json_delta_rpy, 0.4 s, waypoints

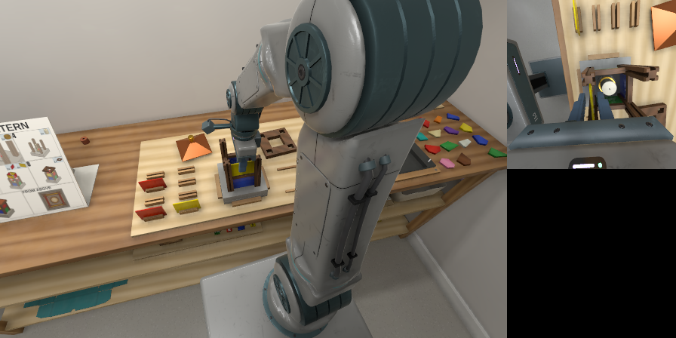R 412 41 169, 0 9 -100, 100 -6 0, 22. Camera -4 128 682, 60 -18 -78, -29 -96 0

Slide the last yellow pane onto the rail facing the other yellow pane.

{"arm": {"position": {"x": -2.8, "y": 36.3, "z": 56.6}}}
